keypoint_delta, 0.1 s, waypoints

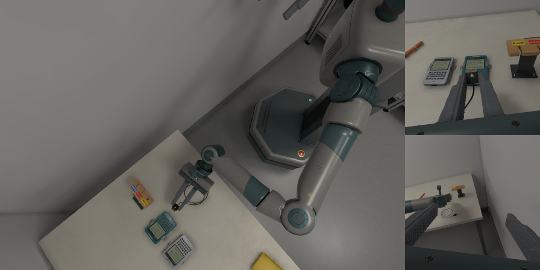R 207 625 600, -70 44 -56, -46 31 83, 128. L -116 1011 10, -54 51 -67, -77 2 63, 23. Camera 1121, -2 96 28, 100 2 0

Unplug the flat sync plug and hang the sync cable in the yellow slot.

R500500500501500500501500500 L497497506518500487483501515
